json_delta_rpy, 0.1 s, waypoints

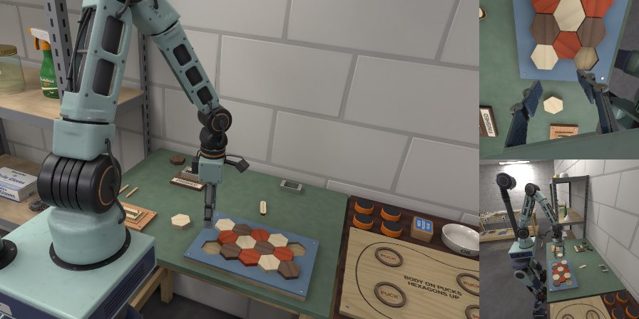R 339 -120 71, -1 0 -100, -95 -33 1, 72. Base. Camera -383 -426 657, 84 27 -47, 35 -93 8

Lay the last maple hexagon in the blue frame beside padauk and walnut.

{"arm": {"position": {"x": 2.5, "y": 27.1, "z": -3.9}, "rotation": {"roll": 0.1, "pitch": -0.1, "yaw": -2.8}}, "base": {"forward": -0.1, "left": -0.2, "turn_left": 0.0}}
